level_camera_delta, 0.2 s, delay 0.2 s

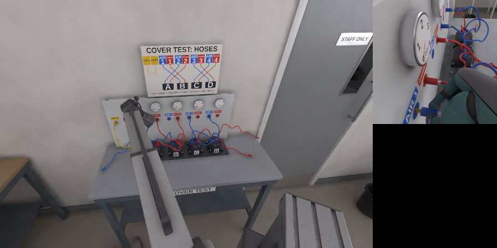R -254 617 902, -28 77 57, 94 34 1, 0, tips 13 39 122, 18 60 122, 7 32 70, -8 29 64, -17 29 65. Base. Head -64 35. Camera 1696, 0 58 82, 100 0 0

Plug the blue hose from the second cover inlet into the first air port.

R498501505500500500500t505520491i502481493m500500501r500500498l502501500 B500500500
